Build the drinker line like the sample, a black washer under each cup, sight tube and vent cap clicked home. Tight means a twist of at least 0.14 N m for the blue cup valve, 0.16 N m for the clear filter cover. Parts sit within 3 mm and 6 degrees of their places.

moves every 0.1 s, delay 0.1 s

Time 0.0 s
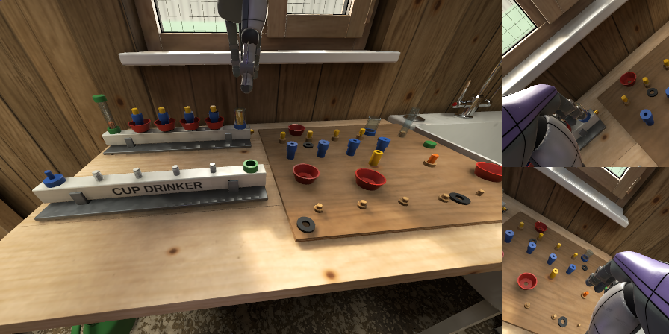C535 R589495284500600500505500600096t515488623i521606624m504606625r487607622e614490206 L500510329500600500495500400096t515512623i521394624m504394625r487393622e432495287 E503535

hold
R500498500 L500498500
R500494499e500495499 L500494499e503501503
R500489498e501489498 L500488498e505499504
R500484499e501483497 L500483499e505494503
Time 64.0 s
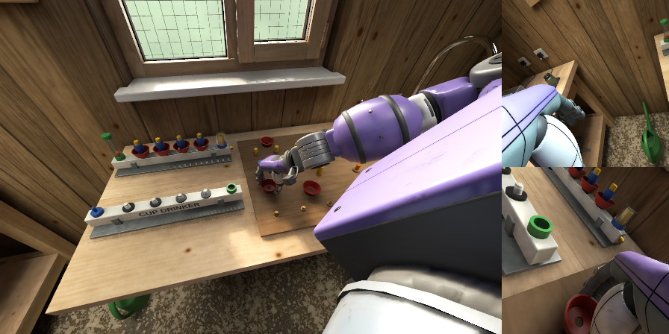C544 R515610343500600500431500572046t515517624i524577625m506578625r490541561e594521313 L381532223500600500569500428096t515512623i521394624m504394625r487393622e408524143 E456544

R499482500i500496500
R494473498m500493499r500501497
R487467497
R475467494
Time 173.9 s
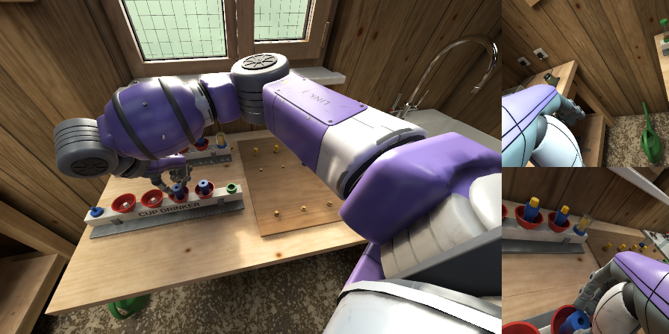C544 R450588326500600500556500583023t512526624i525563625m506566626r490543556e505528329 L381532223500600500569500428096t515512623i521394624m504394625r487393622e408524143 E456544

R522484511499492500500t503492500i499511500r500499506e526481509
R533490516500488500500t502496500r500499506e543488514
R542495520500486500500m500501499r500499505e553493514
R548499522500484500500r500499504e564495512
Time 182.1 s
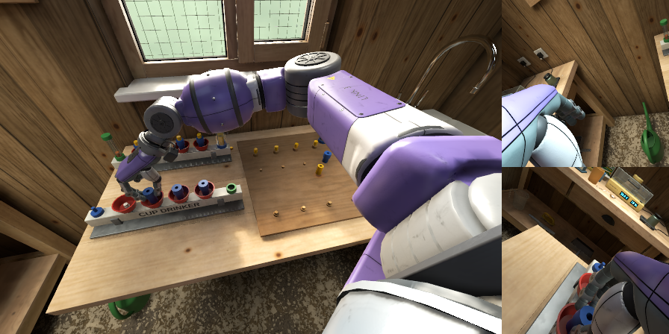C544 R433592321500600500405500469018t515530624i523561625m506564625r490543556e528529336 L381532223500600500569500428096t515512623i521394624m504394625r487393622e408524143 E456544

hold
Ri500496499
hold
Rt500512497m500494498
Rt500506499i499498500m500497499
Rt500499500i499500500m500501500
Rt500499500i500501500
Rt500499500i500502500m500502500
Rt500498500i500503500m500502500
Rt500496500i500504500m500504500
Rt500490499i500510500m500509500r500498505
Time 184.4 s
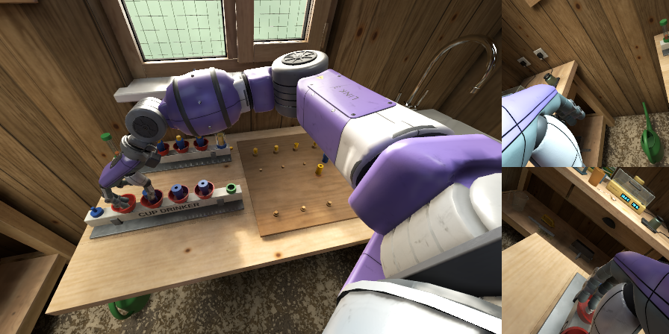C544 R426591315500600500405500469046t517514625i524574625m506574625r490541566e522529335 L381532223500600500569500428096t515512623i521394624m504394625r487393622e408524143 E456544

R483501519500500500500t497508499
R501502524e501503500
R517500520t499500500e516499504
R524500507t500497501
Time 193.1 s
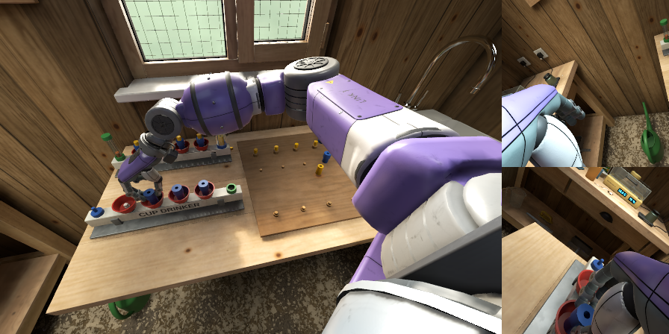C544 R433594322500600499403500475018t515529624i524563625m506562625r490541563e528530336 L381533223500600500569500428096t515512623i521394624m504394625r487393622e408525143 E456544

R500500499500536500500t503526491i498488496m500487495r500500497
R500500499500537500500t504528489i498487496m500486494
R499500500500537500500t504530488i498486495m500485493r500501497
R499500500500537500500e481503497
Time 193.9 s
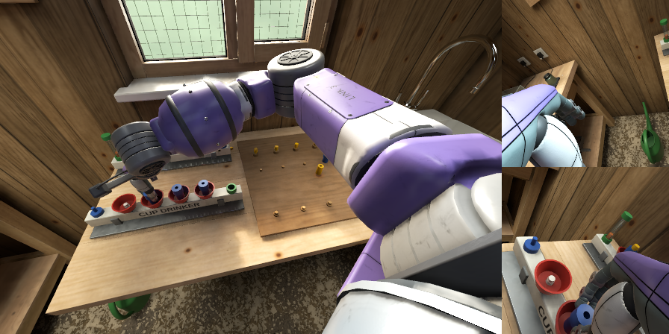C544 R433593322500600499427500568018t515530624i524562625m507562625r490542557e520528335 L381532223500600500569500428096t515512623i521394624m504394625r487393622e408524143 E456544

hold
R499499500500507499500
R499499500500514499500
R499499499500516500500e486499496
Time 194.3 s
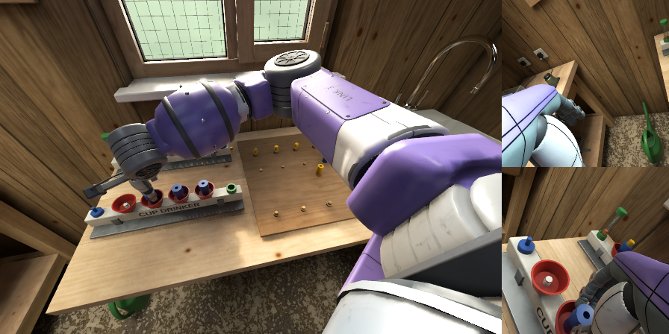C544 R433593322500600499432500573017t515530624i524562625m507562625r490542556e518529334 L381532223500600500569500428096t515512623i521394624m504394625r487393622e408524143 E456544

R499499500500516500500t506531487m498485493r500501500
R499499500500517500500
R499499500500517500500
R499499500500516499500
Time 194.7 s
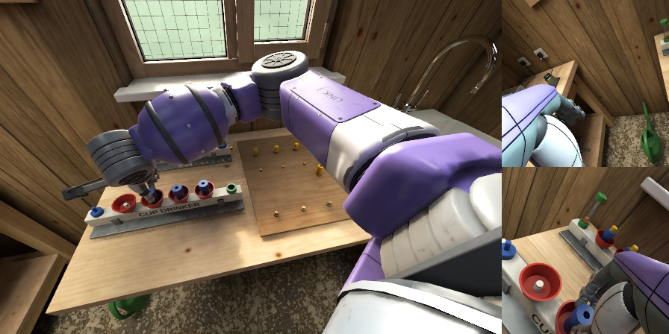C544 R433593322500600500451500587017t516530624i523563625m506561625r490543556e513529333 L381532223500600500569500428096t515512623i521394624m504394625r487393622e408524143 E456544

R499499500500516499500
R499499500500517500500e486500494
R499499500500517500500
R499499500500516499500
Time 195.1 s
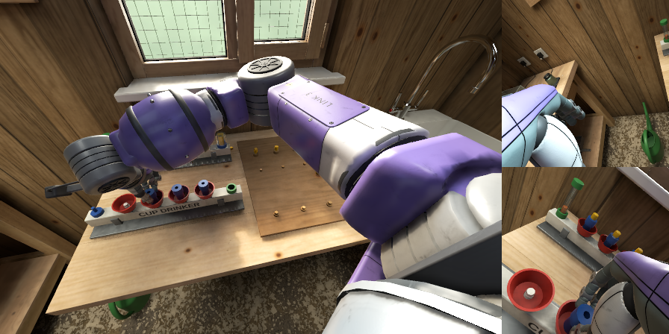C544 R433593322500600500473500596017t515530624i523563625m505561625r490543556e507530330 L381532223500600500569500428096t515512623i521394624m504394625r487393622e408524143 E456544

R499499500500517499500
R499499500499517500500
R500499500499517500500
R500499500500517499500e488500493
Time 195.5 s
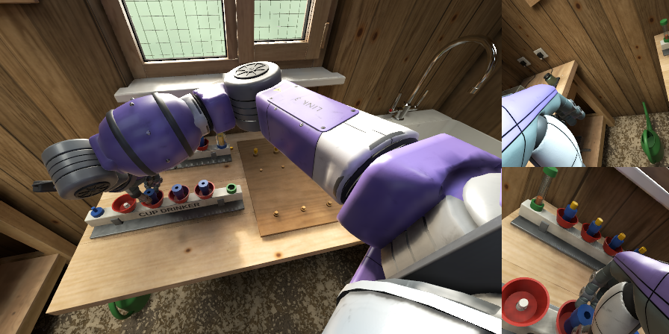C544 R433593322500600500497500600017t513530624i523562625m505562625r490543556e502532328 L381532223500600500569500428096t515512623i521394624m504394625r487393622e408524143 E456544

R500499500500516499500e486495492
R500499500500512500500
R501499500500508500500e493495496
R501499501500507500500t510530488m500482492
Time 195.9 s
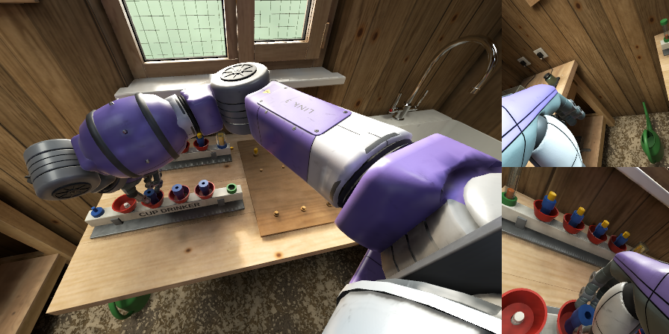C544 R433593322500600500518500598017t512530624i524562625m505563626r490543556e497531325 L381532223500600500569500428096t515512623i521394624m504394625r487393622e408524143 E456544

R501499500500506500500e495495497
R501499500500506499500
R501499500499507499500e494496496
R501499500499511500500t511531488m498482491e493494495
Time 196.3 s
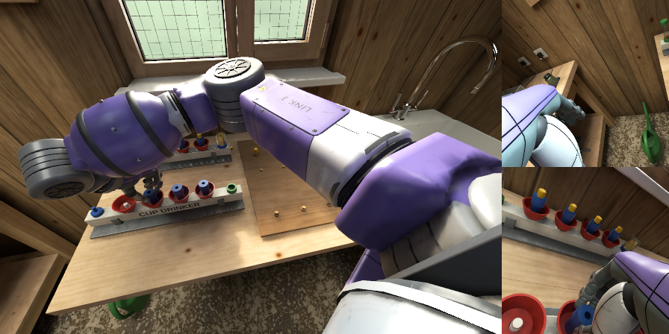C544 R433593322500600500526500596017t512530624i524561624m507563626r490543556e495529323 L381532223500600500569500428096t515512623i521394624m504394625r487393622e408524143 E456544

R501499500500513500500
R501500500500497500500
hold
hold
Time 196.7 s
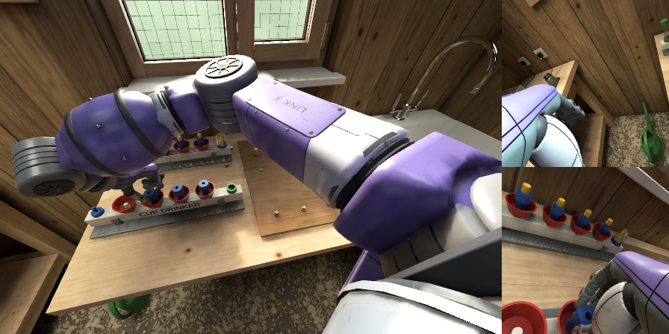C544 R433593322500600499534501594017t514530624i524561624m505563625r490543556e493528322 L381532223500600500569500428096t515512623i521394624m504394625r487393622e408524143 E456544

hold
hold
R501500499500507500500
R501500500500512500500e490495493
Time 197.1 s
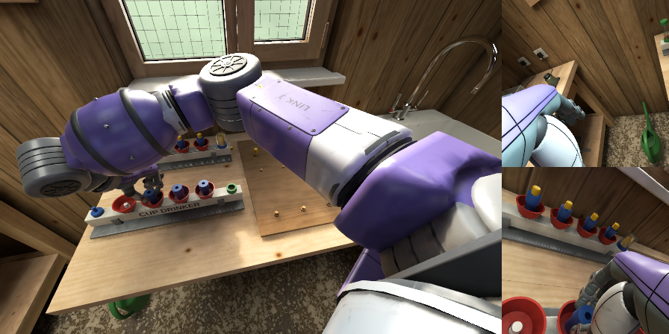C544 R433593322500600499530501595017t516530624i524561624m505563625r490543556e494528323 L381532223500600500569500428096t515512623i521394624m504394625r487393622e408524143 E456544

R501499500500509499500
R501499499
R501500499500502500500
hold
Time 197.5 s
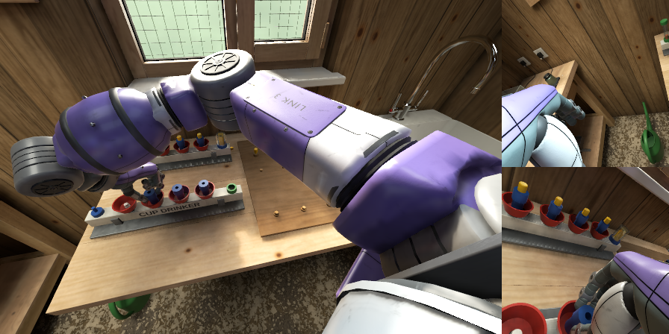C544 R433593322500600499540501592017t515530624i524561624m505563625r490543556e492526321 L381532223500600500569500428096t515512623i521394624m504394625r487393622e408524143 E456544

hold
R501499499t506523492i498491497m500486494
R501498499501501500500t502508498i499497499m500495498
Rt500499500i500501500m500501500
R501497499t500499500i500501500
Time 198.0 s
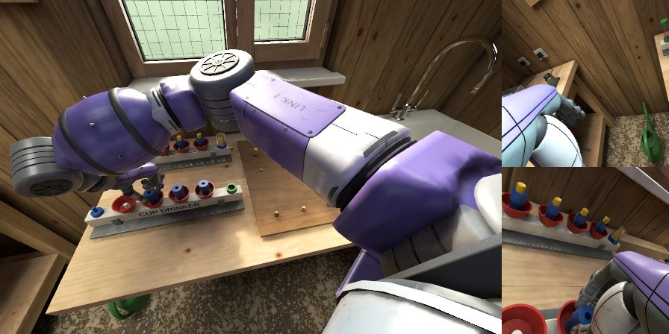C544 R433593322500600500541500591018t515529625i524562625m506564626r490543556e492526321 L381532223500600500569500428096t515512623i521394624m504394625r487393622e408524143 E456544

R501490499t500499500i500502500m500501500
R501483500500500500500t500498500i500502500m500502500
R505480502500499500500t500494500i500505500m500505500r500499502e506483503
R512480505500497500500t500489499i500512500m500511499r500499505e511474505
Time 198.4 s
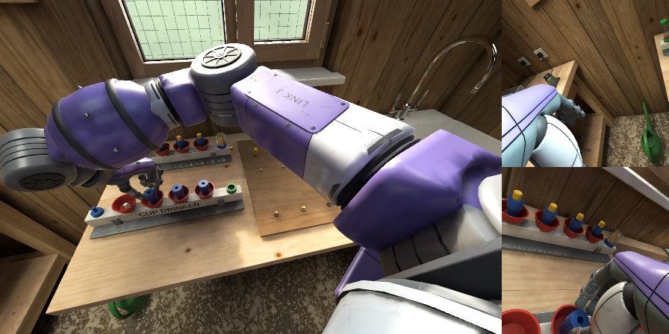C544 R433588322500600500541500591023t515527625i524564625m506566626r490543556e492525321 L381532223500600500569500428096t515512623i521394624m504394625r487393622e408524143 E456544

R524483510500494500500t500492500i500510501m500509500r500497507e523467510
R536488514499491499500r500498507e537473517
R546493518499489499500r500499505e550485522
R551495520500488500500m501500500r500500503e558490522
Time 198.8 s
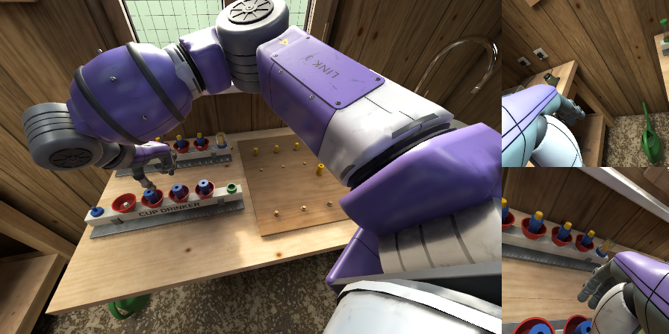C544 R445582327500600500531500595042t515518625i524575626m506576626r490540563e502513326 L381532223500600500569500428096t515512623i521394624m504394625r487393622e408525143 E456544

R550499520500488500500e560495518
R551500520500488499500
R551501520500488499500
R552502521499487500500 L500499500
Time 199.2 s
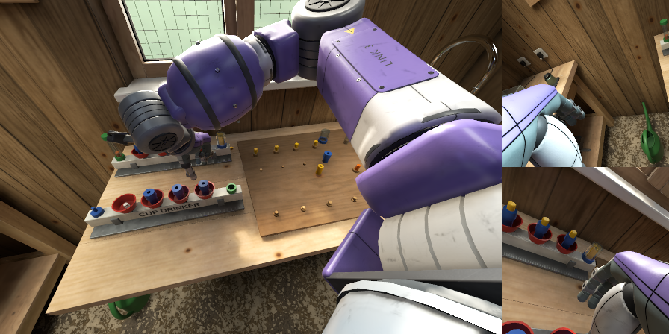C544 R468581335500600501513499599042t515518625i524575626m507576626r490540565e528511334 L381532223500600500569500428096t515512623i521394624m504394625r487393622e408525143 E456544

R551504520499488500500
R551504520500488500500
R550504520500488499500
R550505519500488499500
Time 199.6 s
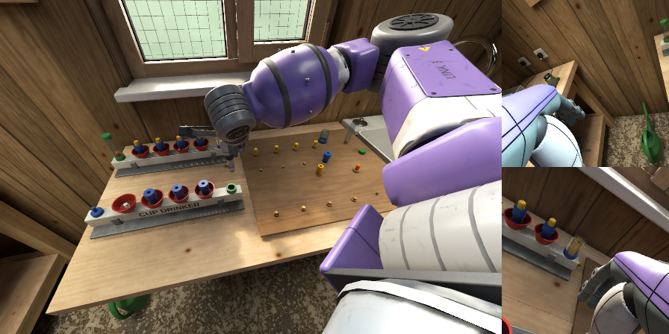C544 R489583344500600500494500600042t515518625i524575626m507575626r490540565e560517333 L381532223500600500569500428096t515512623i521394624m504394625r487393622e408524143 E456544

R551506520500488500500
R553507520500487500500
R552506521500487500500
R552507521500488500500
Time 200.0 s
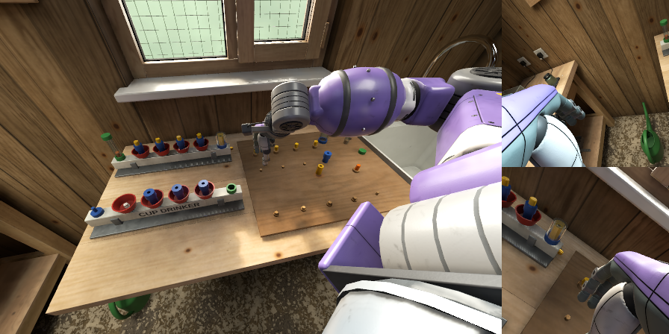C544 R511585353500600500475500597042t515518625i524575626m507575626r490540565e589530318 L381532223500600500569500428096t515512623i521394624m504394625r487393622e408524143 E456544

R551508520500488500500
R552508520500487499500
R551508519500488499500e519515465
R551510520500488500500e513511472
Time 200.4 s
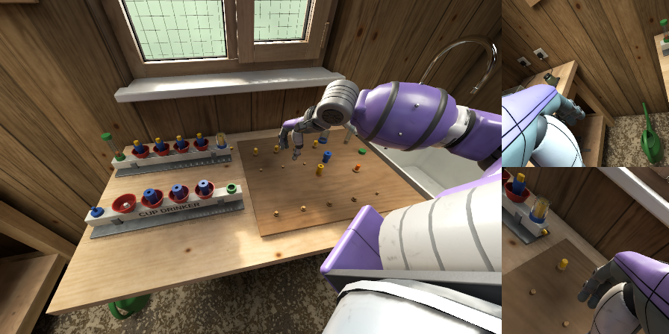C544 R533588362500600500458500591042t515518625i524575626m507575626r490540565e605540299 L381532223500600500569500428096t515512623i521394624m504394625r487393622e408524143 E456544

R550511520501487500500e509508478
R550512519501487499500e506504485
R549515519500488499500e502503494
R548518519500488500500e500504498
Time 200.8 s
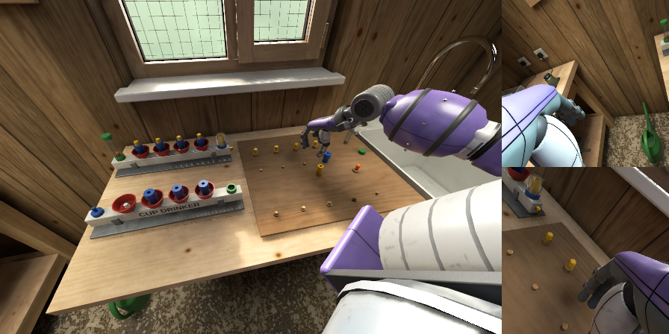C544 R555593370500600500442500582042t515518625i524575626m507575626r490540565e609544289 L381532223500600500569500428096t515512623i521394624m504394625r487393622e408524143 E456544

R538521516501490500500e497507504
R531524512501492499500
R519522507500495499500
R508517503
